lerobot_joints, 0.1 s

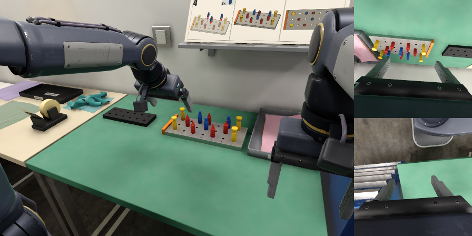R joints 14 -15 21 108 -14 88 7, 284 -254 172, 0 0 -100, 0 100 0, 86. L joints -85 30 -73 98 1 43 15, 503 85 173, 57 0 -82, 0 100 0, 108. Torso joints 390. Base. Camera 4 -190 451, 77 40 -49, 43 -90 -7
{"right_j1.pos": 14.2, "right_j2.pos": -15.1, "right_j3.pos": 21.4, "right_j4.pos": 108.3, "right_j5.pos": -14.3, "right_j6.pos": 88.2, "right_j7.pos": 7.4, "right_grip.pos": 78, "left_j1.pos": -84.9, "left_j2.pos": 30.1, "left_j3.pos": -73.0, "left_j4.pos": 98.0, "left_j5.pos": 0.7, "left_j6.pos": 43.2, "left_j7.pos": 15.2, "left_grip.pos": 98, "t1.pos": 390.5, "forward.pos": 0.0, "left.pos": 0.0, "turn_left.pos": 0.0}

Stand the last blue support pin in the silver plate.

{"right_j1.pos": 14.2, "right_j2.pos": -15.0, "right_j3.pos": 21.5, "right_j4.pos": 108.2, "right_j5.pos": -14.3, "right_j6.pos": 88.4, "right_j7.pos": 7.5, "right_grip.pos": 89, "left_j1.pos": -95.3, "left_j2.pos": 24.4, "left_j3.pos": -81.9, "left_j4.pos": 102.4, "left_j5.pos": -4.7, "left_j6.pos": 44.7, "left_j7.pos": 16.7, "left_grip.pos": 100, "t1.pos": 390.5, "forward.pos": 0.0, "left.pos": -0.2, "turn_left.pos": 0.0}
